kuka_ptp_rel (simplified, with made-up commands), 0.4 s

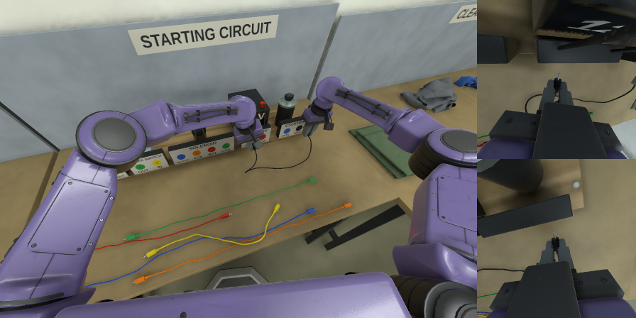R joints 98 44 71 65 -53 -89 35, 638 -348 959, 9 2 -100, 17 -99 0, 13. L joints 107 -7 54 59 -34 -61 75, 583 -110 959, 13 -27 -95, 10 -95 28, 13. Torso joints 779. Base. Head -5 53. Camera 124 -7 1487, 60 -5 -80, -9 -100 0

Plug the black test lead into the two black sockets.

R: PTP_REL {A1 -1.20, A2 -1.88, A3 0.06, A4 -3.17, A5 0.63, A6 0.39, A7 -3.08}
R: GRIP(0.2)
L: PTP_REL {A1 -0.74, A2 -0.84, A3 -1.38, A4 -1.48, A5 0.29, A6 1.07, A7 2.00}
L: GRIP(0.1)
